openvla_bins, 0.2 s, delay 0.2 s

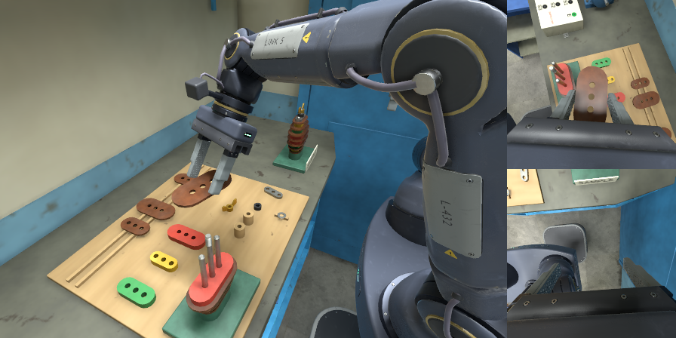R 389 -195 741, -2 83 56, 42 -50 76, 110. L -89 18 481, -38 90 20, -69 -42 58, 57. Base. Camera 534, 2 -83 -56

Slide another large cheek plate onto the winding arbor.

128 128 128 128 128 128 255 133 149 108 129 108 115 108 128 128 128
